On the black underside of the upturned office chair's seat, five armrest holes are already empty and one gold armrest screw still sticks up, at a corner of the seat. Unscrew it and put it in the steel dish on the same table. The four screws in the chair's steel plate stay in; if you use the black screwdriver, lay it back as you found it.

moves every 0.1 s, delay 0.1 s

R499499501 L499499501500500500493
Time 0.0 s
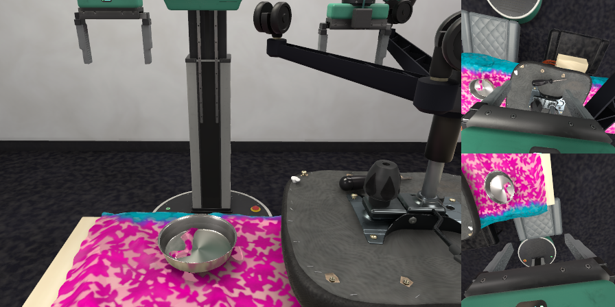C524 R448528435500600500400500500110e374480492 L569533446500600500600500501110e620490523

L495498503500502500500
L489496506500504500480
L478496513500508500500
L465498521500514500479
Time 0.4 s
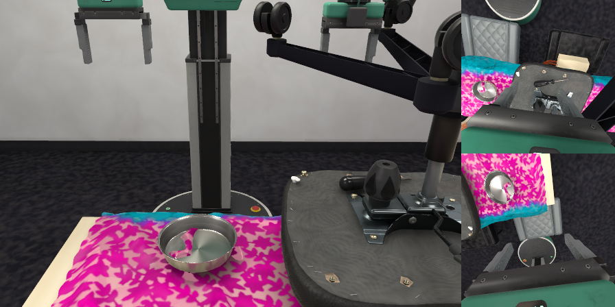C524 R448528435500600500400500500110e374480492 L565532448500600500600500497083e620490523

L459504526500517500500
L460512529500518500479
L464520530500518500500
L470526529500518500484
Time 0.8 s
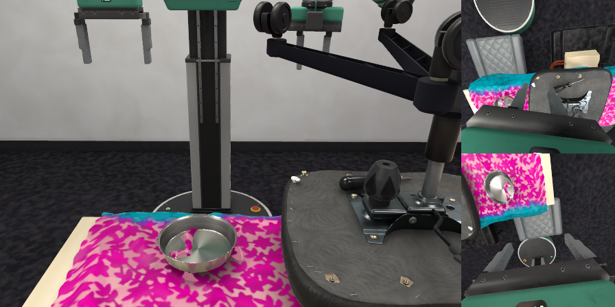C524 R447528435500600500400500500110e374480492 L549536459500600500596500471042e617494521

L473530529500518500500
L475533530500518500500
L479531526500516501500
L485526521500513501500
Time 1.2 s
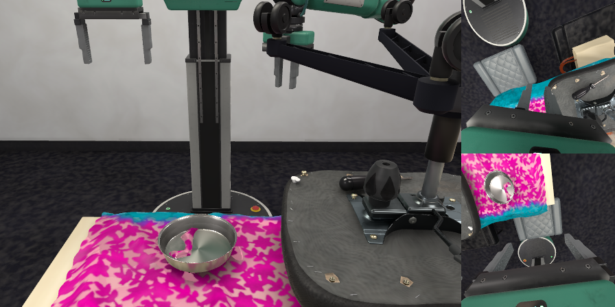C524 R447528435500600500400500500110e374480492 L537550471500600500584500446026e614501522

L491518515500509500500
L494511509500506500500
L496506505
L498502502500501500500
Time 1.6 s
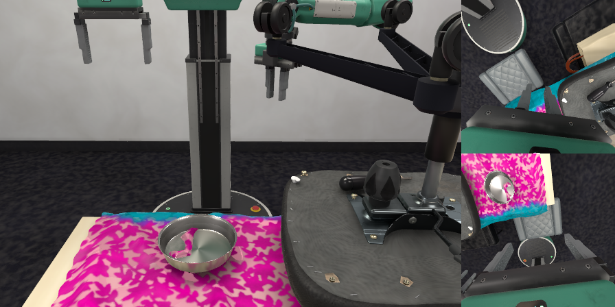C524 R447528435500600500400500500110e374480492 L534557476500600500577500436026e613504524

L500499501
hold
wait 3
L499498502
hold
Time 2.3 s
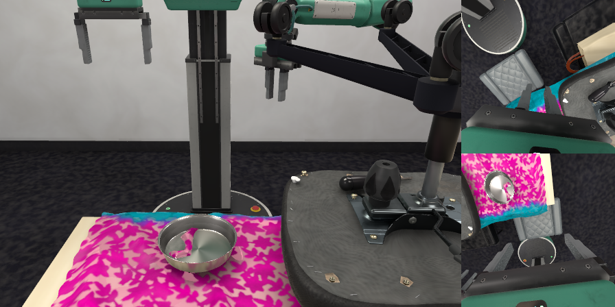C524 R447528435500600500400500500110e374480492 L534557476500600500577500436026e613505524

hold
hold
L500499500
L499499498500502500500
L499499495499504500500
